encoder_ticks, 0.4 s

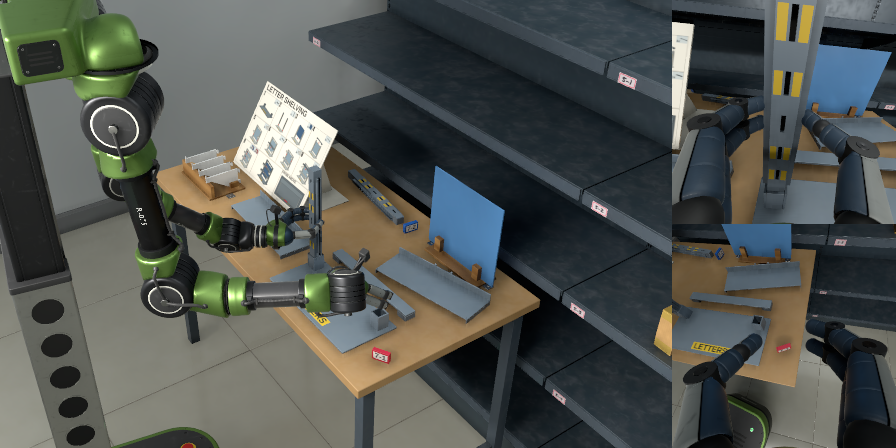R joints 26 0 95 61 -100 29, 550 -250 260, 69 32 -65, 42 -91 0, 46, tips 0 -32 145, 12 31 146, -12 31 146. L joints -2 -1 53 142 -45 -62, 587 189 172, 98 21 0, 21 -98 0, 34, tips 0 25 144, 12 -25 146, -12 -25 146. Torso joints 797. Base. Camera -86 -1514 1421, 33 75 -57, 92 -40 0
2340,2047,3128,2738,915,2373,46,0,-32,145,12,31,146,-12,31,146,2025,2031,2652,3669,1532,1346,34,0,25,144,12,-25,146,-12,-25,146,797,0,0,2048

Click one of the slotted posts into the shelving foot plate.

2338,2051,3123,2738,916,2374,47,0,-33,145,12,31,146,-12,31,146,2024,2066,2568,3695,1497,1311,19,0,-1,134,12,-2,137,-12,-2,137,797,0,0,2048
